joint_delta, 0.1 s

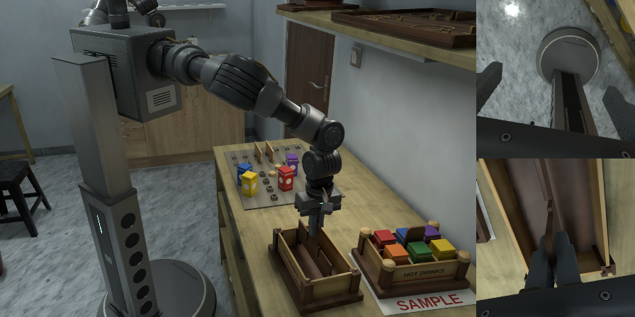R joints 76 117 -113 88 -54 7 8, 68 -749 156, 0 0 -100, -82 58 0, 5. L joints 136 29 -111 144 -59 25 -155, 338 190 414, 0 0 -100, 0 -100 0, 110. Torso joints 863. Base. Camera -637 -1092 770, 67 58 -46, 65 -76 -2

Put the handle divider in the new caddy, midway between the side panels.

R518484451486534498503495 L501500500499500502499500 B500500500
